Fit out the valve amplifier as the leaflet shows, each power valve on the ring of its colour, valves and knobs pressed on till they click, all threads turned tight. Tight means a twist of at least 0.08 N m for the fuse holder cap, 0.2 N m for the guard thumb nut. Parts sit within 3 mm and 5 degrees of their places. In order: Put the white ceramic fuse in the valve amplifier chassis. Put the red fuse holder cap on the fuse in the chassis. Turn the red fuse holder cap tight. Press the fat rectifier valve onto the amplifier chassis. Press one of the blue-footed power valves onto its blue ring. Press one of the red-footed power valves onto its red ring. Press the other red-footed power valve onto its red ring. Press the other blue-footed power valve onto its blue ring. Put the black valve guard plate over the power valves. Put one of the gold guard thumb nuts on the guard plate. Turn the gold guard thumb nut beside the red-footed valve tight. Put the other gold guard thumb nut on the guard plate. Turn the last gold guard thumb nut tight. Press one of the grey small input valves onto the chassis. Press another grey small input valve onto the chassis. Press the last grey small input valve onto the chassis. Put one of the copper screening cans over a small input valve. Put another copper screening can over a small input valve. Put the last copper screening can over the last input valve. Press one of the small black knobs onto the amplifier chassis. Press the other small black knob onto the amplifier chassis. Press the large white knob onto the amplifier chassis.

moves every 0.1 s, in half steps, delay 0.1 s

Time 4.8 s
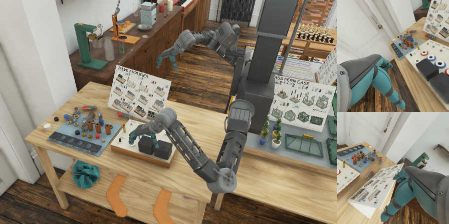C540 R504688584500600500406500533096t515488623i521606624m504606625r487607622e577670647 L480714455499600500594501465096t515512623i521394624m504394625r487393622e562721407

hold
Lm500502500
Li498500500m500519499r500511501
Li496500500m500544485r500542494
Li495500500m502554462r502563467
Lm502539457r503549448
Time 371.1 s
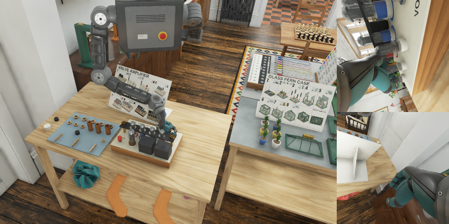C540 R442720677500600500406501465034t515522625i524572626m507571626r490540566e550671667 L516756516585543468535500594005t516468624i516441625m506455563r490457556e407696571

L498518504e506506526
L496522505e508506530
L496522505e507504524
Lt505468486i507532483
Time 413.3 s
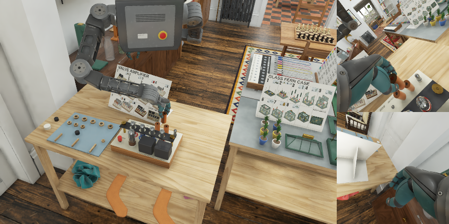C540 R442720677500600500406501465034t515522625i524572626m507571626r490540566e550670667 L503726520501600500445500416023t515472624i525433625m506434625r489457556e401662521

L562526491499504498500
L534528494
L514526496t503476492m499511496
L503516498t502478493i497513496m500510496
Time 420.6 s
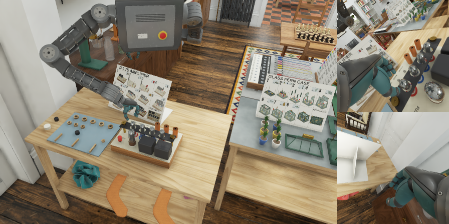C540 R442720677500600501406501465034t515522625i524572626m507571626r490540566e550670667 L451733522500600497425498434042t515481624i524425625m506424626r490459566e357652542

L372534511502514499500
L371536509503512501500
L372536508501512502500
L373536510500514500500
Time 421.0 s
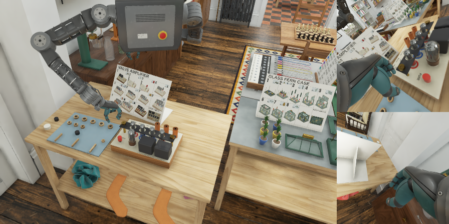C540 R442720677500600501406501465034t515522625i524572626m507571626r490540566e550670667 L424740524500600498419499441042t515481624i524425625m506424626r490459566e344642554

L372534511500514500500
L371534509501512502500
L372534508501512502500
L373536510500514500500
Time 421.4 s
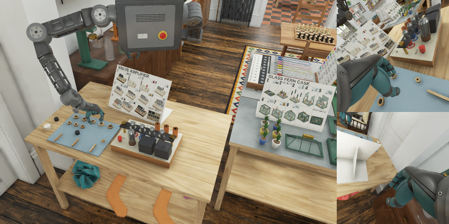C540 R442720677500600501406501465034t515522625i524572626m507571626r490540566e550670667 L397748527499600498414498449042t515481624i524425625m506424626r490459566e339633562

L381540510500512500500
L391544509500510500500
L417544505500508500500
L440544505500506500500
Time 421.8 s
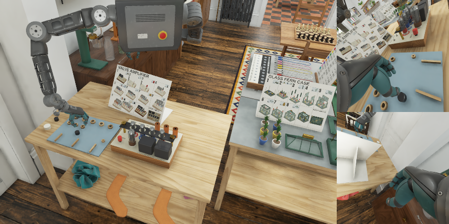C540 R442720677500600500406501465034t515522625i524572626m507571626r490540566e550670667 L373756528500600499410499457042t515481624i524425625m506424626r490459566e337631565

L467538503
L488530503501502502500
L497516499
hold
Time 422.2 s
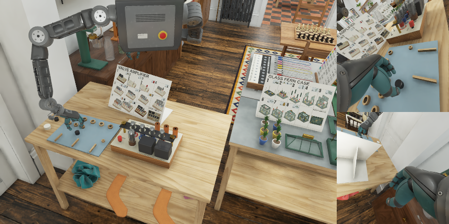C540 R442720677500600500406501465034t515522625i524572626m507571626r490540566e550670667 L367763529500600499409499459042t515481624i524425625m506424626r490459566e339637564

hold
hold
L500504500
L501512502
L502522503
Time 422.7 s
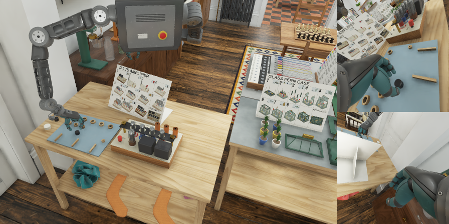C540 R442720677500600500406501465034t515522625i524572626m507571626r490540566e550670667 L367764529499600499409499459042t515481624i524425625m506424626r490459566e339637564

L502530503500498500500
L501532502
L501530502
L500524500
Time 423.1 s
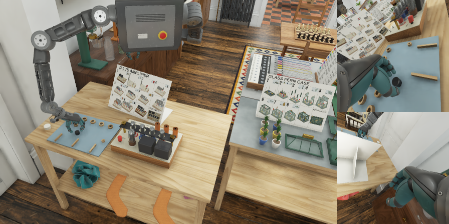C540 R442720677500600500406501465034t515522625i524572626m507571626r490540566e550670667 L367769530499600499409499458042t515481624i524425625m506424626r490459566e341642563

L500516500
hold
L500502500
hold
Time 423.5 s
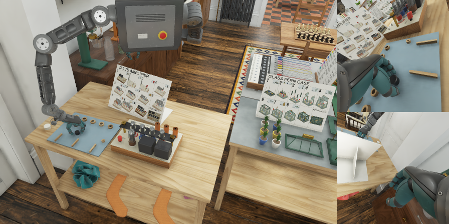C540 R442720677500600500406501465034t515522625i524572626m507571626r490540566e550670667 L367773530499600499409499458042t515481624i524425625m506424626r490459566e343645562

hold
Lt500495500i500505500m500505500
hold
Lt500495500i500505500m500505500
Lt500496500i500505500m500505500
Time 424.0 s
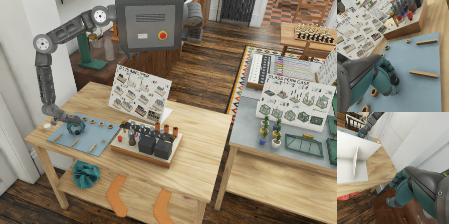C540 R442720677500600500406501465034t515522625i524572626m507571626r490540566e550670667 L367773530499600499409499458033t515477624i524429625m506429625r490459566e343645562

Lt500497500i500505500m500505500
Lt500496500i500505500m500505500
Lt500496500i500505500m500505500
Lt500496500i500505500m500505500
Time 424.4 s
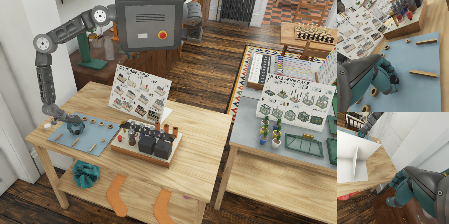C540 R442720677500600500406501465034t515522625i524572626m507571626r490540566e550670667 L367773530499600499409499458023t515473624i524435625m506435626r490459566e343645562

Lt500499500i499501500m500501500
Lt500490498i499504499m500504498r500500499
Lt501481494i498508497m500508496r500500497
Lt502476492i498511496m500510495
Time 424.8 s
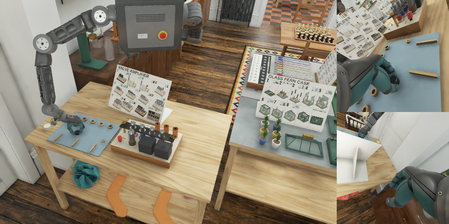C540 R442720677500600500406501465034t515522625i524572626m507571626r490540566e550670667 L367773530499600499409499458021t515472625i524436626m506436626r490459565e343645562

Lt502478492r500500497
Lt502478492i498512496m500512495r500500497
hold
Lt502478493r500499497
hold
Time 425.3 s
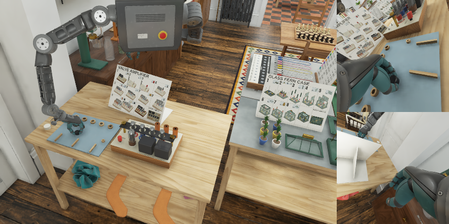C540 R442720677500600500406501465034t515522625i524572626m507571626r490540566e550670667 L367773530499600499409499458019t515471624i524437625m507436625r490459561e343645562

L500498500r500499497
L500492500
L503484501
L514474501r500499498
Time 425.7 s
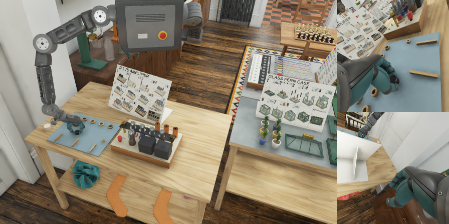C540 R442720677500600500406501465034t515522625i524572626m507571626r490540566e550670667 L367772530499600499409499458019t515471624i524437625m507437625r490458557e342645562

L530468503501502502500
L558466508
L582470512500504500500
L609476515
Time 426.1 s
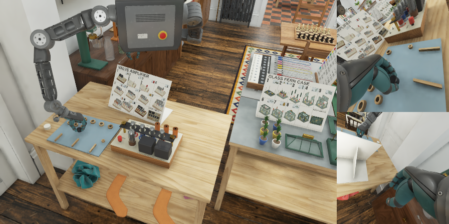C540 R442720677500600500406500465034t515522625i524572626m507571626r490540566e550670667 L374766530498600499409498459019t515471624i524437625m507437625r489457556e340639563

L624482517502506499500
L634484518502506499500
L634484518499506498500
L632484519499506498500
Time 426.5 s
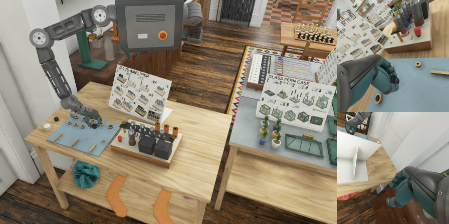C540 R442720677500600500406501465034t515522625i524572626m507571626r490540566e550670667 L398762534498600500407498462019t515471624i524437625m507437625r490457556e340639562

L632484519500506500500e523538480
L633484517500506500500
L631486518500506500500
L619486516
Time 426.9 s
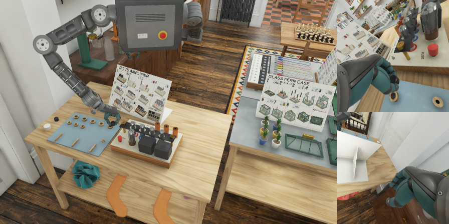C540 R442720677500600500406501465034t515522625i524572626m507571626r490540566e550670667 L426759538499600499406498466019t515471624i524437625m507437625r489457556e345646558

L600486513500504500500
L572492511500504500500
L546496508
L521498504
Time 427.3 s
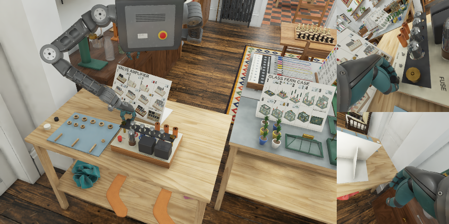C540 R442720677500600500406501465034t515522625i524572626m507571626r490540566e550670667 L448756540499600499405498469019t515471624i524437625m507437625r489457556e353656552

L507498500
hold
hold
hold
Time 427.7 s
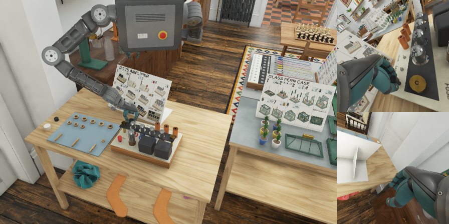C540 R442720677500600500406501465034t515522625i524572626m507571626r490540566e550670667 L451756541499600499405498469019t515471624i524437625m507437625r489457556e354657552

L498504497
L497508495499502498500
L498510497
L499510498t503477493i499511497m499512496
L500510500
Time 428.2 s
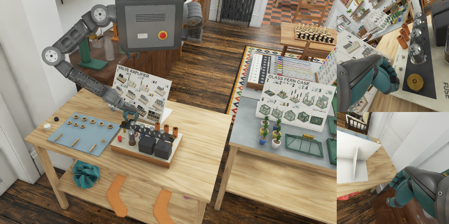C540 R442720677500600500406501465034t515522625i524572626m507571626r490540566e550670667 L450757540500600498405499470019t515471624i524437625m507437625r489457556e354658552

L500510500
L500510500
L500510500
L500510500
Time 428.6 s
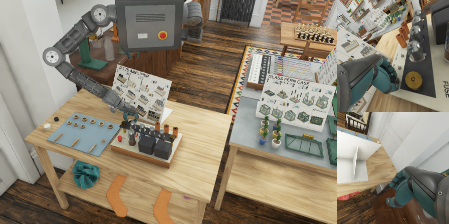C540 R442720677500600500406501465034t515522625i524572626m507571626r490540566e550670667 L450759540500600498405499470019t516471624i525437626m507437626r489457556e355658552

L500510500
L500500500
hold
hold
